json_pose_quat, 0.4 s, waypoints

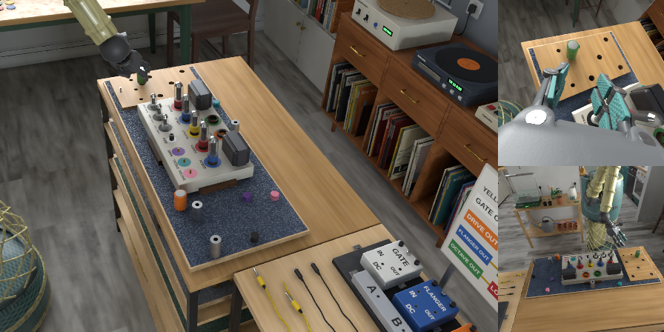R 658 -300 163, 58 35 -74, 52 -85 1, 51. Base. Camera -237 -1509 1096, 59 46 -67, 67 -74 8
{"arm": {"position": [0.658, -0.300, 0.163], "rotation": [0.093, -0.896, -0.255, -0.350], "gripper": 0.051}, "base": [0.000, 0.000, 0.000]}

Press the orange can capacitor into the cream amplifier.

{"arm": {"position": [0.568, -0.416, 0.158], "rotation": [0.053, -0.941, -0.224, -0.248]}}
